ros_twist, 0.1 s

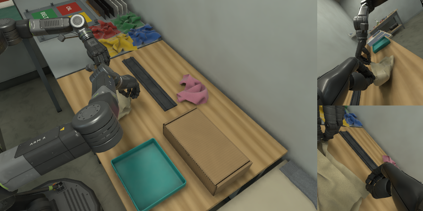R 559 26 78, 3 1 -100, 95 30 4, 0, tips 15 44 123, 22 57 125, 4 56 125, -13 52 122, -28 53 110. L 519 202 113, 3 -37 -93, -8 92 -38, 0, tips 13 -48 123, 22 -51 126, 5 -53 127, -13 -47 122, -27 -49 109. Base. Camera 278 -651 841, 36 55 -76, 84 -55 0

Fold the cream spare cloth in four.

right_twist: {linear: {x: -0.013, y: -0.014, z: 0.030}, angular: {x: 0.00, y: 0.00, z: 0.00}}
right_gripper: {position: 0.000}
right_thumb: {thumb_x: 0.000, thumb_y: 0.000, thumb_z: 0.000}
right_index: {index_x: 0.000, index_y: 0.000, index_z: 0.000}
right_middle: {middle_x: 0.000, middle_y: 0.000, middle_z: 0.000}
right_ring: {ring_x: 0.000, ring_y: 0.000, ring_z: 0.000}
right_little: {little_x: 0.000, little_y: 0.000, little_z: 0.000}
left_twist: {linear: {x: -0.004, y: -0.010, z: 0.023}, angular: {x: 0.03, y: -0.02, z: 0.04}}
left_gripper: {position: 0.000}
left_thumb: {thumb_x: 0.000, thumb_y: 0.000, thumb_z: 0.000}
left_index: {index_x: 0.000, index_y: 0.000, index_z: 0.000}
left_middle: {middle_x: 0.000, middle_y: 0.000, middle_z: 0.000}
left_ring: {ring_x: 0.000, ring_y: 0.000, ring_z: 0.000}
left_little: {little_x: 0.000, little_y: 0.000, little_z: 0.000}
cmd_vel: {linear: {x: 0.000, y: 0.000}, angular: {z: 0.00}}
